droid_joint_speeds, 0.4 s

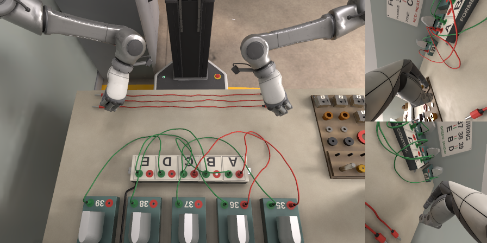R joints 76 55 -121 134 21 -99 98, 504 -284 129, 2 -62 -78, 100 6 -3, 8, tips 16 33 134, 17 68 135, 7 47 80, -11 44 71. L joints 48 57 -87 128 9 -108 77, 525 310 132, 1 61 -79, -100 -5 -5, 8, tips 16 -33 134, 17 -68 136, 7 -47 80, -11 -43 71. Torso joints 828. Base. Camera 888 8 844, -40 -4 -92, -1 100 -4

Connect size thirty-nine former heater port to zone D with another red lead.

[-0.24, -0.16, -0.24, -0.15, -0.15, -0.36, 0.13, 0.92, 0.000, 0.000, 0.000, 0.000, 0.000, 0.000, 0.000, 0.000, 0.000, 0.000, 0.000, 0.000, 0.40, -0.27, -0.94, -0.04, 0.13, -0.30, 0.52, 0.92, 0.000, 0.000, 0.000, 0.000, 0.000, 0.000, 0.000, 0.000, 0.000, 0.000, 0.000, 0.000, 0.003, 0.000, 0.000, 0.000]
